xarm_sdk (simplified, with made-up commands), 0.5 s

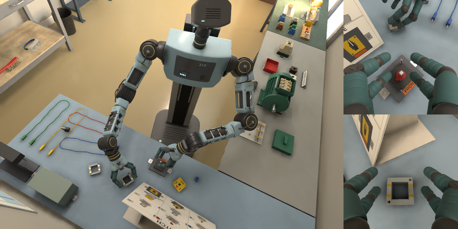R 642 -226 57, 49 50 -71, 71 -70 0, 72, tips 19 -44 131, 19 44 131, -19 44 131, -19 -44 131. L 529 -73 106, 34 -62 -70, -87 -49 2, 30, tips 19 23 131, 19 -23 131, -19 -24 131, -19 23 131. Base. Camera 869 -59 1119, -53 -1 -85, -17 98 10
right.set_servo_cartesian([641.9, -225.7, 57.0, -179.7, -44.8, 45.0])
right.set_gripper_position(544)
right.move_thumb(18.6, -43.8, 131.0)
right.move_index(18.6, 43.9, 130.8)
right.move_middle(-18.6, 43.9, 130.8)
right.move_ring(-18.6, -43.9, 130.7)
left.set_servo_cartesian([528.6, -73.4, 106.1, 178.6, -45.4, -59.3])
left.set_gripper_position(228)
left.move_thumb(18.6, 22.8, 130.9)
left.move_index(18.6, -23.3, 131.3)
left.move_middle(-18.6, -24.0, 131.3)
left.move_ring(-18.6, 23.5, 130.9)
base.move(0.0, 0.0, 0.0)

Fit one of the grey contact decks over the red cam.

right.set_servo_cartesian([641.0, -224.7, 54.6, -179.6, -44.9, 45.1])
right.move_thumb(18.6, -43.7, 130.4)
right.move_index(18.6, 44.2, 130.7)
right.move_middle(-18.6, 44.2, 130.7)
right.move_ring(-18.6, -44.2, 130.7)
left.set_servo_cartesian([480.9, 44.8, 151.6, 179.3, -43.0, -60.1])
left.set_gripper_position(232)
left.move_thumb(18.6, 23.5, 130.9)
left.move_index(18.6, -23.4, 131.2)
left.move_middle(-18.6, -23.0, 131.3)
left.move_ring(-18.6, 23.8, 130.9)
